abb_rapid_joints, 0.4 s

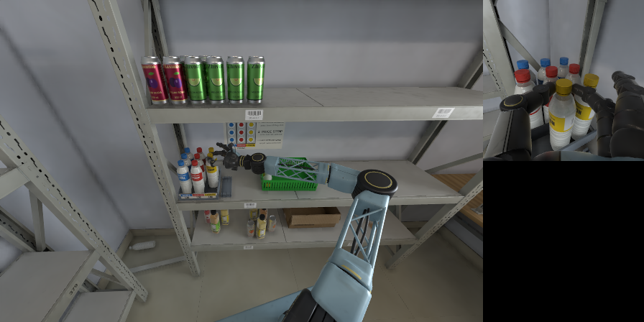R joints 62 79 89 113 0 1 10, 824 133 1151, 62 78 -10, 78 -62 0, 27, tips 0 -26 175, 30 96 176, 0 25 178, -30 94 176. Torso joints 481. Base. Head -15 34. Camera 25 179 1651, 80 -22 -56, -27 -96 0
MoveAbsJ [61.8,78.5,88.6,113.3,-0.5,0.5,10.4], vmax, fine, tool0;
g_MoveTo 27.0;
Set_thumb [0.0,-25.6,175.1];
Set_index [30.3,96.4,176.0];
Set_middle [0.0,24.6,177.8];
Set_ring [-30.3,94.1,175.9];
Set_torso [480.5];
Set_base [0.0,0.0,0.0];
Set_head [-15.5,34.1];

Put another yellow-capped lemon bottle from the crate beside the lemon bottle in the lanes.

MoveAbsJ [61.7,78.4,88.4,113.2,-0.4,0.6,10.5], vmax, fine, tool0;
g_MoveTo 35.9;
Set_thumb [0.0,-31.3,174.8];
Set_index [30.3,100.4,174.1];
Set_middle [0.0,28.8,177.6];
Set_ring [-30.3,98.1,173.9];
